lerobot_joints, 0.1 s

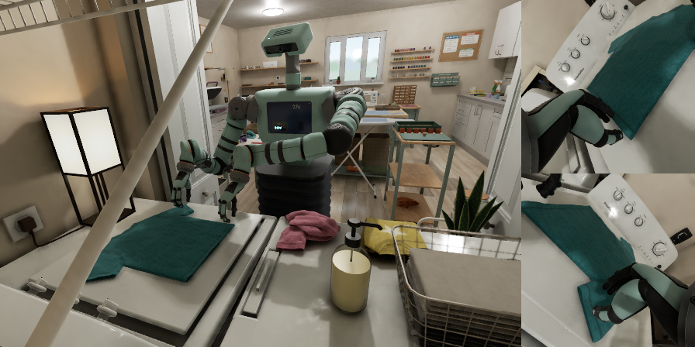R joints 9 24 5 122 58 -111 46, 427 -309 53, 0 -1 -100, 100 1 0, 31, tips 13 18 104, 18 61 106, 4 61 105. L joints 79 17 -82 87 66 -89 111, 476 -87 57, 0 1 -100, -98 17 0, 24, tips 12 -22 105, 18 -58 105, 4 -58 105. Torso joints 342. Base. Camera 1094 303 470, -86 -38 -35, -38 92 -6
{"right_j1.pos": 8.9, "right_j2.pos": 24.1, "right_j3.pos": 4.9, "right_j4.pos": 122.2, "right_j5.pos": 57.8, "right_j6.pos": -111.0, "right_j7.pos": 46.1, "right_grip.pos": 38, "right_thumb_x.pos": 12.8, "right_thumb_y.pos": 17.8, "right_thumb_z.pos": 104.0, "right_index_x.pos": 17.5, "right_index_y.pos": 61.1, "right_index_z.pos": 105.5, "right_middle_x.pos": 3.6, "right_middle_y.pos": 61.1, "right_middle_z.pos": 105.2, "left_j1.pos": 79.0, "left_j2.pos": 16.7, "left_j3.pos": -81.8, "left_j4.pos": 87.3, "left_j5.pos": 65.9, "left_j6.pos": -88.5, "left_j7.pos": 110.9, "left_grip.pos": 29, "left_thumb_x.pos": 12.4, "left_thumb_y.pos": -21.5, "left_thumb_z.pos": 104.7, "left_index_x.pos": 17.6, "left_index_y.pos": -57.5, "left_index_z.pos": 105.2, "left_middle_x.pos": 3.6, "left_middle_y.pos": -58.0, "left_middle_z.pos": 105.3, "t1.pos": 342.1, "forward.pos": 0.0, "left.pos": 0.0, "turn_left.pos": 0.0}

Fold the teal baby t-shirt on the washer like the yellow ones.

{"right_j1.pos": 7.1, "right_j2.pos": 24.4, "right_j3.pos": 5.1, "right_j4.pos": 121.2, "right_j5.pos": 56.2, "right_j6.pos": -107.3, "right_j7.pos": 43.5, "right_grip.pos": 38, "right_thumb_x.pos": 12.9, "right_thumb_y.pos": 17.4, "right_thumb_z.pos": 104.0, "right_index_x.pos": 17.5, "right_index_y.pos": 60.6, "right_index_z.pos": 104.8, "right_middle_x.pos": 3.6, "right_middle_y.pos": 61.2, "right_middle_z.pos": 105.0, "left_j1.pos": 77.7, "left_j2.pos": 14.9, "left_j3.pos": -82.6, "left_j4.pos": 85.0, "left_j5.pos": 64.1, "left_j6.pos": -87.9, "left_j7.pos": 111.9, "left_grip.pos": 30, "left_thumb_x.pos": 12.4, "left_thumb_y.pos": -21.0, "left_thumb_z.pos": 104.7, "left_index_x.pos": 17.6, "left_index_y.pos": -57.8, "left_index_z.pos": 105.3, "left_middle_x.pos": 3.6, "left_middle_y.pos": -58.3, "left_middle_z.pos": 105.4, "t1.pos": 342.1, "forward.pos": 0.1, "left.pos": -0.1, "turn_left.pos": 0.0}
